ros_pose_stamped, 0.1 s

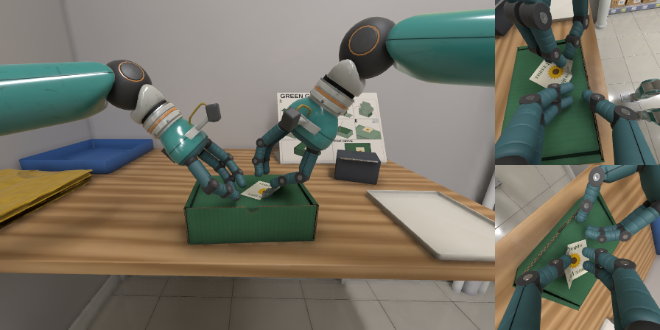R 576 -42 121, 23 50 -83, 55 64 54, 15, tips 0 -17 146, 12 15 147, -12 15 147. L 559 25 101, 1 -68 -73, -98 12 -13, 12, tips 0 15 146, 12 -14 146, -12 -14 147. Base. Head 0 18. Camera 201 0 261, 95 0 -31, 0 -100 0
right_pose: {position: {x: 0.5757, y: -0.0421, z: 0.1209}, orientation: {x: 0.313, y: 0.905, z: 0.288, w: 0.025}}
right_gripper: {position: 0.0149}
right_thumb: {thumb_x: 0.0000, thumb_y: -0.0170, thumb_z: 0.1455}
right_index: {index_x: 0.0115, index_y: 0.0148, index_z: 0.1470}
right_middle: {middle_x: -0.0115, middle_y: 0.0152, middle_z: 0.1466}
left_pose: {position: {x: 0.5592, y: 0.0247, z: 0.1006}, orientation: {x: 0.600, y: -0.712, z: 0.283, w: 0.231}}
left_gripper: {position: 0.0118}
left_thumb: {thumb_x: 0.0000, thumb_y: 0.0151, thumb_z: 0.1457}
left_index: {index_x: 0.0115, index_y: -0.0136, index_z: 0.1462}
left_middle: {middle_x: -0.0115, middle_y: -0.0140, middle_z: 0.1471}
base: {forward: 0.0000, left: 0.0000, turn_left: 0.000}
head: {pan: -0.001, tilt: 0.315}

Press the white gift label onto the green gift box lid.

right_pose: {position: {x: 0.5764, y: -0.0415, z: 0.1177}, orientation: {x: 0.314, y: 0.905, z: 0.288, w: 0.025}}
right_gripper: {position: 0.0155}
right_thumb: {thumb_x: 0.0000, thumb_y: -0.0172, thumb_z: 0.1463}
right_index: {index_x: 0.0115, index_y: 0.0147, index_z: 0.1470}
left_pose: {position: {x: 0.5598, y: 0.0249, z: 0.0996}, orientation: {x: 0.600, y: -0.712, z: 0.283, w: 0.231}}
left_gripper: {position: 0.0113}
left_thumb: {thumb_x: 0.0000, thumb_y: 0.0150, thumb_z: 0.1457}
left_index: {index_x: 0.0115, index_y: -0.0139, index_z: 0.1463}
left_middle: {middle_x: -0.0115, middle_y: -0.0141, middle_z: 0.1471}
base: {forward: 0.0001, left: 0.0000, turn_left: 0.000}
